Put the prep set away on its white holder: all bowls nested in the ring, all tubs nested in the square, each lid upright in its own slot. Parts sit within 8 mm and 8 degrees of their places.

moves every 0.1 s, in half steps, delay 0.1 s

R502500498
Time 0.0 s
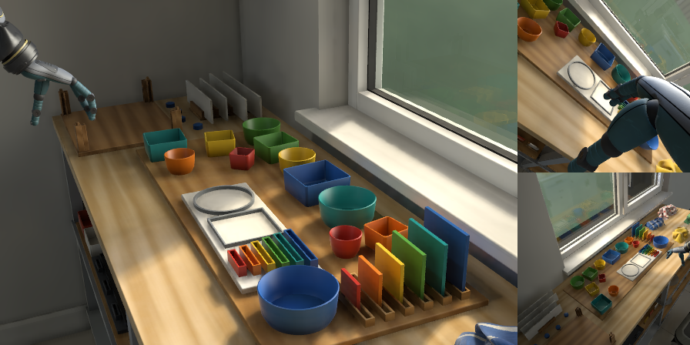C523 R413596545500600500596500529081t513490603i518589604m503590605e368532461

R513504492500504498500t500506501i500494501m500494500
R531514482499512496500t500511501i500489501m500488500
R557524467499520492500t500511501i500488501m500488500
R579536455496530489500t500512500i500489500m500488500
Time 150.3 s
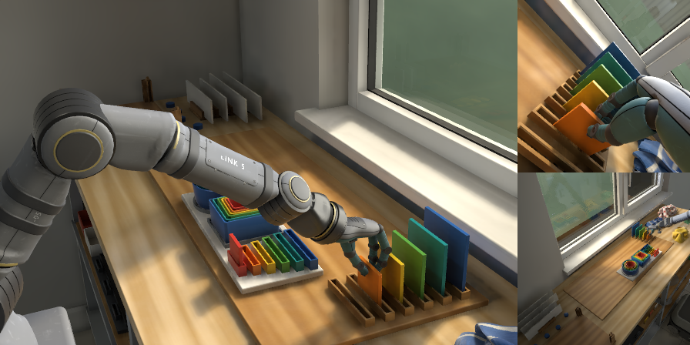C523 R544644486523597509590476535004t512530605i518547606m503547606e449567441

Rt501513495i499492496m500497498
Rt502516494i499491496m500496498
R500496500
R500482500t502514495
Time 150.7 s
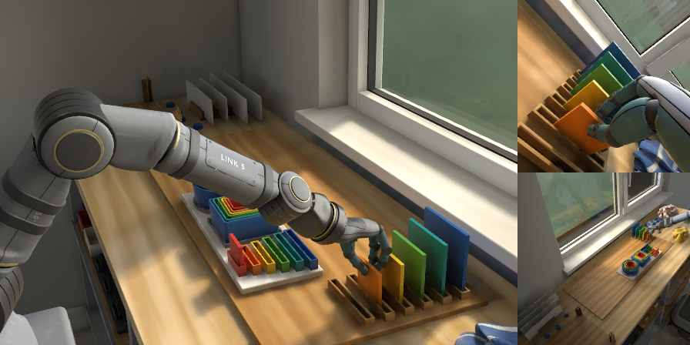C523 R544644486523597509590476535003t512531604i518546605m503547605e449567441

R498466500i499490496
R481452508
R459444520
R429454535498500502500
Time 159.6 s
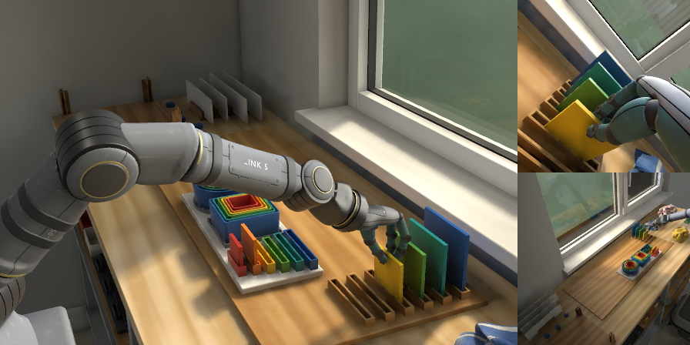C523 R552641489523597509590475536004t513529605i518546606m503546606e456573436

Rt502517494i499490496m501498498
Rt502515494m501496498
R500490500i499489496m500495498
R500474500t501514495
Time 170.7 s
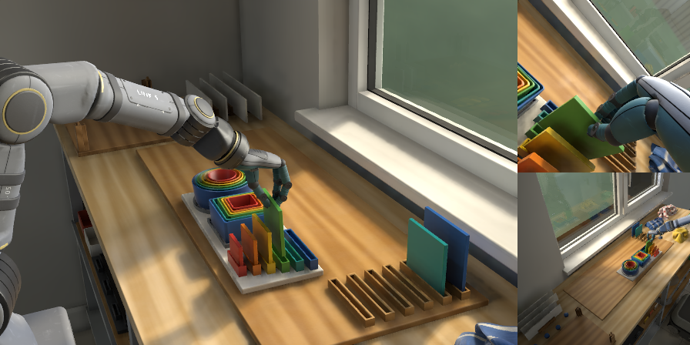C523 R507627515515599505592484535002t513531605i517546605m504545606e429557445

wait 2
R504502499493496505500
R506506501487494508500
R506514501489494506500
R504518501
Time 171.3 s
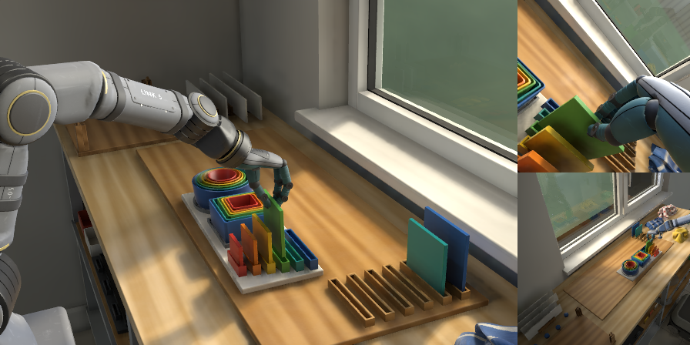C523 R507628515512599502592488537002t513531605i517546605m504545606e431558445

R502522500
R502524500
R500524498
R500522498
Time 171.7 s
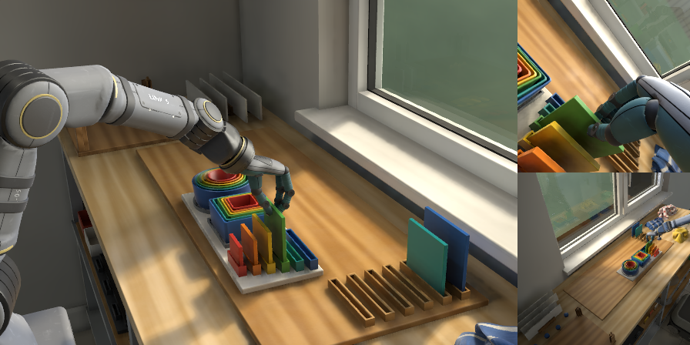C523 R507632516511599500592490539002t513531605i517546605m504545606e434559446

hold
hold
hold
R502500500500502500500t501511496i500493498m500496498
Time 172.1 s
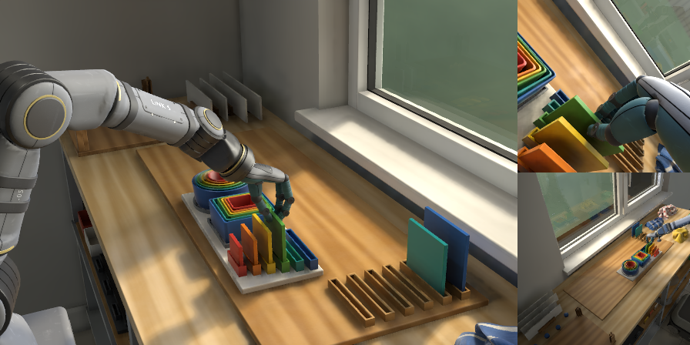C523 R507635516511599500592490539002t513531605i517546605m504545606e434560446

Rt500504499i500498499m500499499
Rt500499500i500501500m500501500
R502496498500502500500t500499500i500501500m500501500
R502482498t500498500i500502500m500502500
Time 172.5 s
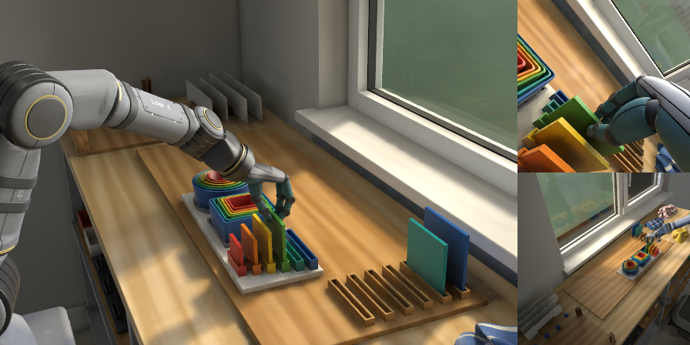C523 R507635516511599500592490538005t513530605i517547606m504547606e434560446

R504462497t500498500i500502500m500502500
R517436493502500500500t500495500i500506500m500507500
R536424487504500497500t500496500
R569446477505500495500t500498500e523508484
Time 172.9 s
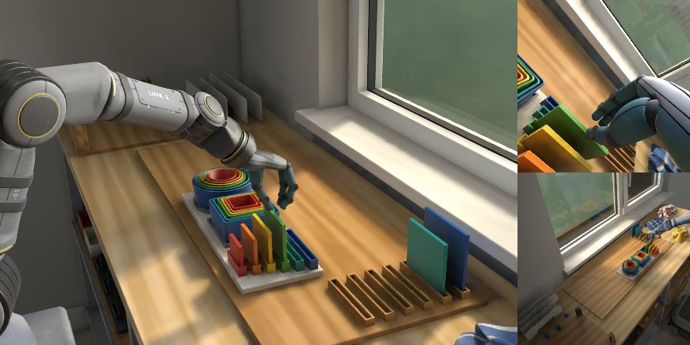C523 R509627515512599500592489537012t513526605i517550606m504551606e433559445

R594480471505500495500
R611506463505500495500m500500499
R615514463505500493500
R615518461505502493500
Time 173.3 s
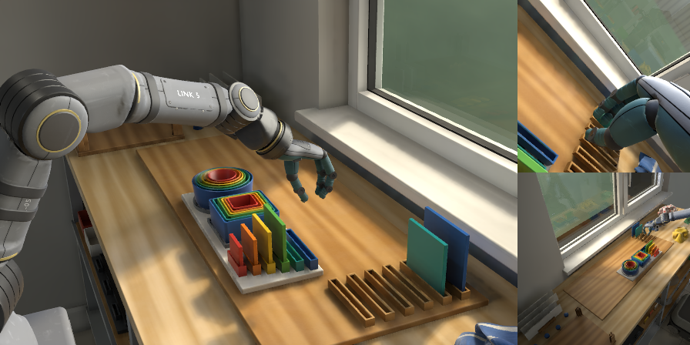C523 R526623510515599503592485537016t513525605i517553606m504554605e440562443

R613518463505502493500
R613518463505500493500
R613518463505500493500
R611518463505500493500
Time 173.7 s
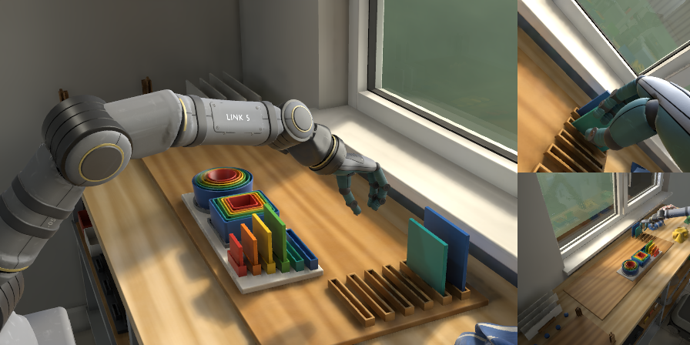C523 R547626503518598506591481536016t513525605i517553606m504553605e452570441

R606516466505500493500
R588512472505500493500
R565510478
R536506487
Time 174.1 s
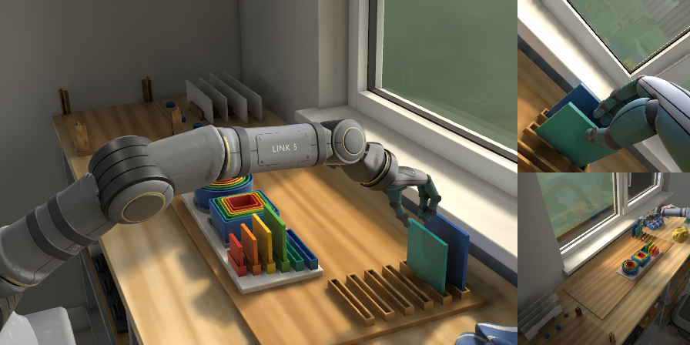C523 R566629497521597508591477535016t513525605i517553606m504553605e464583441

R515502495
hold
hold
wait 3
R498498500
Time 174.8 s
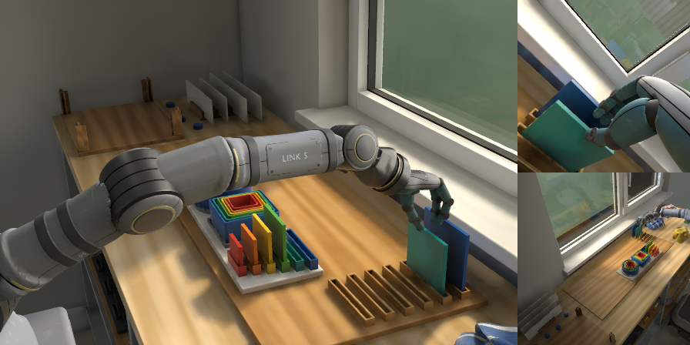C523 R569630495522597508591476535016t513525605i517553606m504553605e467588442

hold
hold
hold
R500512500
R500522502
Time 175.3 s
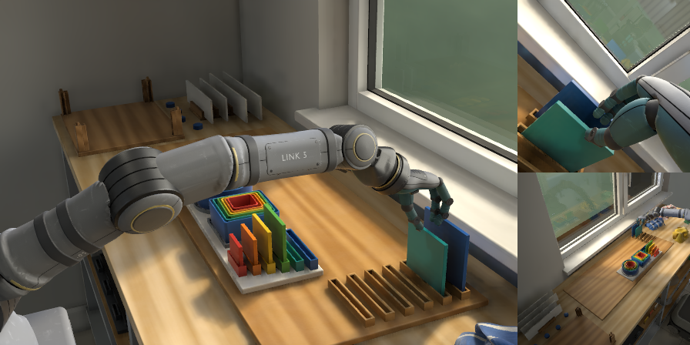C523 R569629496523597508591476535016t513525605i517553606m504553605e467587442

R502530502
R502528500
R502518500
hold
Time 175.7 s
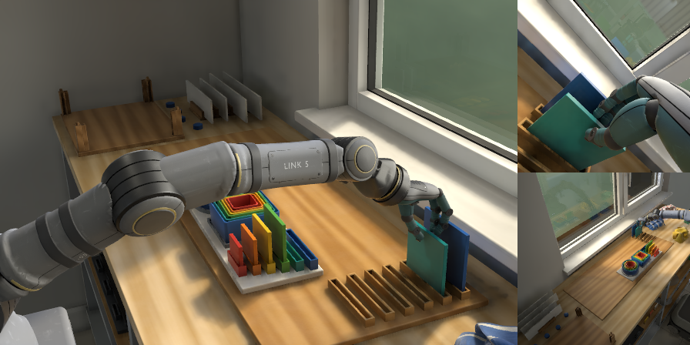C523 R569635496522597508591476535016t513525605i517553606m504553605e467588442

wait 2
Rt500507499i500493499m499496500
hold
Rm500496500
Rt500504500i500495500m500495500
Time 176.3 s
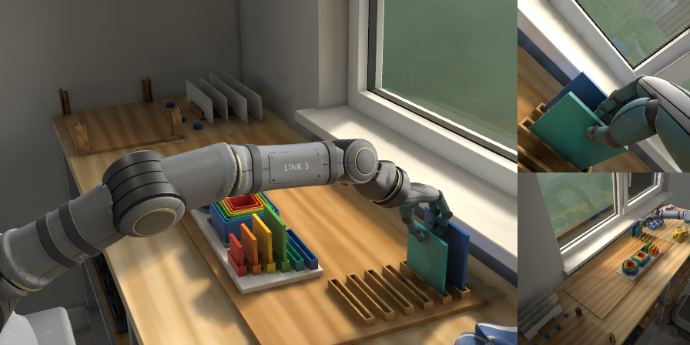C523 R569635496522597508591476535008t513529604i517549605m503551605e467589442

Rt500499500i500501500m500495500
Rm500495500
Rt500504499i500497499m500500499
Rt501511497i500493498m500500499
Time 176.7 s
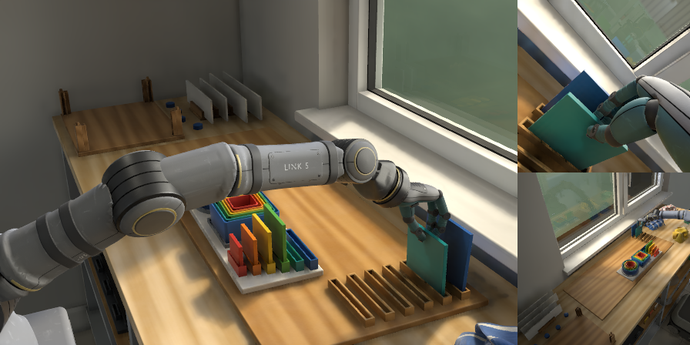C523 R569635496522597508591476535006t513529605i517548605m503547606e467589442

Rt502516495i500490497m500498498
hold
R500492500t501513495i499490496m501495498
R500478500
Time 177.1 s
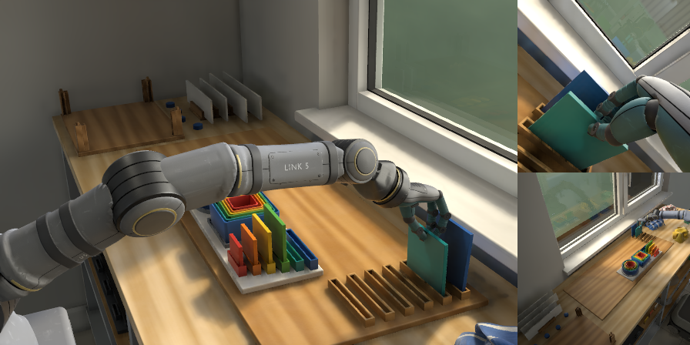C523 R569635496522597508591476535003t513532604i518547605m503548605e467589442

R490460502
R477446506
R452448517500500502500e472452489
R424460528501500504500e457438489
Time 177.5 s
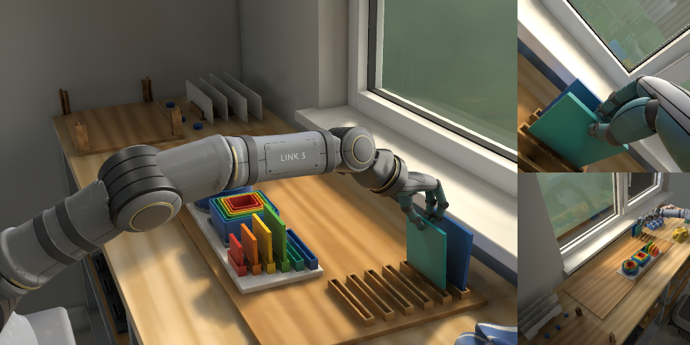C523 R567629497523597508590476535003t513532604i518546605m504547605e466586442

R403476536499500504500e444428492
R391484538499500504500
R389490539497502507500
R391492540
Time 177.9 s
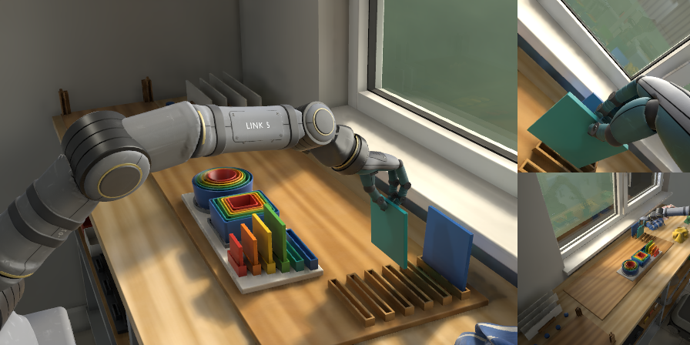C523 R551623503521597508591478535003t513532604i518546605m504547605e456573441

R391494540497500507500
R391494540499500506500
R395496537499500506500
R401498536499500506500
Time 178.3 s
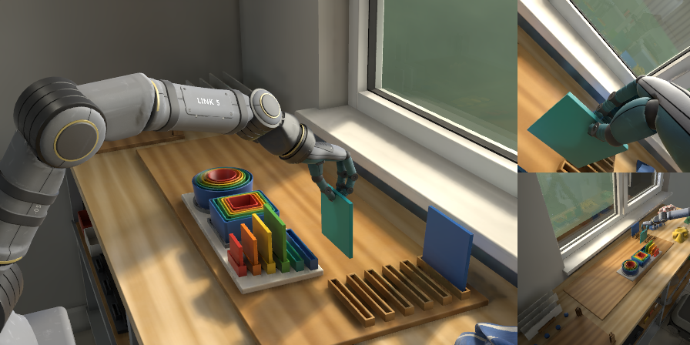C523 R531622510518598507592481535003t513532604i518546605m504547605e443564443

R416504530497500507500
R437510524
R460512513
R483508505
